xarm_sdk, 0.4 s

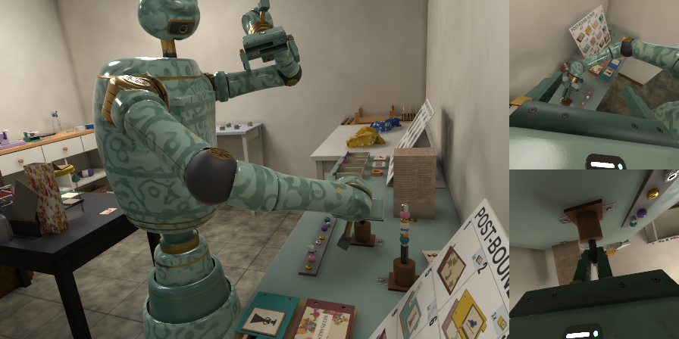R 561 -104 860, 17 83 -53, -98 21 1, 13. L 364 -66 1251, 26 -79 -56, -96 -22 -15, 110. Base. Camera 483 -941 1232, -21 94 -27, 98 18 -11
right.set_servo_cartesian([560.6, -104.1, 860.0, 178.4, 57.9, -103.5])
right.set_gripper_position(97)
left.set_servo_cartesian([364.1, -65.7, 1250.5, -164.7, -54.8, -90.0])
left.set_gripper_position(850)
base.move(0.0, 0.0, 0.0)

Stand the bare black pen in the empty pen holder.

right.set_servo_cartesian([560.7, -104.8, 857.5, 178.5, 57.8, -103.5])
right.set_gripper_position(62)
left.set_servo_cartesian([364.1, -65.7, 1250.6, -164.6, -54.8, -90.0])
